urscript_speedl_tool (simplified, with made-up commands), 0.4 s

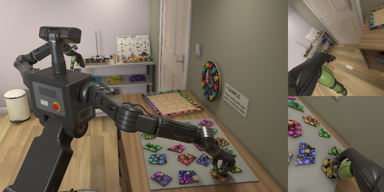R 321 716 854, 0 100 0, 94 0 34, 9, tips 15 35 124, 24 58 125, 6 59 126, -10 40 66, -21 39 60. L -450 513 1647, 0 100 0, -49 0 -87, 96, tips 15 12 123, 21 -106 124, 4 -106 125, -13 -107 122, -28 -104 102. Base. Camera 748, 0 40 92, 100 0 0

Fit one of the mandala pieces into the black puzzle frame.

right: speedl(in_tool([0.002, 0.002, -0.031, 0.00, 0.00, 0.00]), a=5)
right: rq_move(247)
right: set_thumb([0.000, 0.004, 0.000])
right: set_index([-0.002, -0.005, 0.000])
right: set_middle([0.000, -0.004, 0.000])
right: set_ring([0.000, 0.000, -0.011])
right: set_little([0.000, 0.000, -0.005])
left: speedl(in_tool([0.000, 0.000, 0.000, 0.00, 0.00, 0.00]), a=5)
left: rq_move(0)
left: set_thumb([0.000, 0.000, 0.000])
left: set_index([0.000, 0.000, 0.000])
left: set_middle([0.000, 0.000, 0.000])
left: set_ring([0.000, 0.000, 0.000])
left: set_little([0.000, 0.000, 0.000])
set_base([0.000, 0.000, 0.000])
